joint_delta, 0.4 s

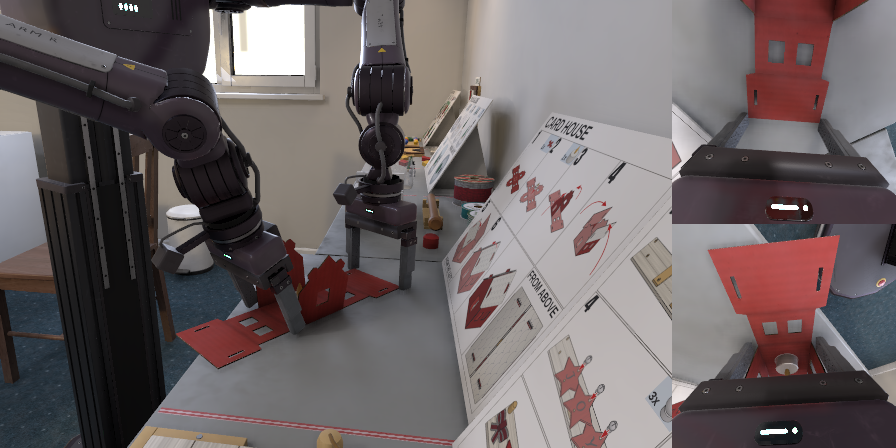R joints 61 41 -93 96 -50 -13 57, 441 -77 17, 7 35 -93, -98 20 0, 90. L joints 88 22 -128 84 -52 2 52, 483 134 12, 0 1 -100, -98 20 0, 101. Torso joints 793. Base. Camera 838 -504 310, -54 79 -29, 82 57 1

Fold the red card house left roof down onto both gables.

R461512516491591546449499 L497498499498502499500498 B500500500
